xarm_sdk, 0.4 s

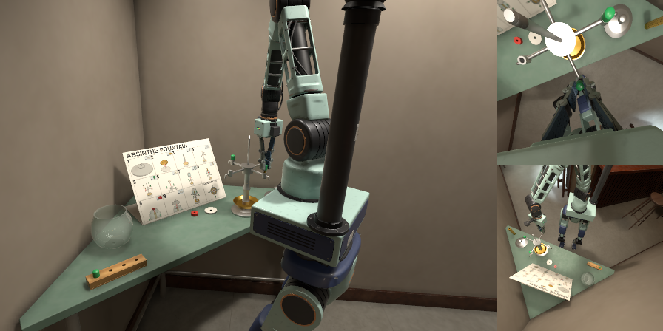R 306 -273 253, 0 0 -100, -37 -93 0, 16. Base. Camera -226 707 658, 50 -80 -35, -84 -54 5
arm.set_servo_cartesian([305.5, -273.4, 253.0, 180.0, -0.2, -21.5])
arm.set_gripper_position(101)
base.move(0.0, 0.0, 0.0)

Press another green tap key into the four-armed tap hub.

arm.set_servo_cartesian([306.0, -273.5, 233.6, 180.0, -0.3, -21.5])
arm.set_gripper_position(0)
base.move(-0.1, 0.0, 0.0)
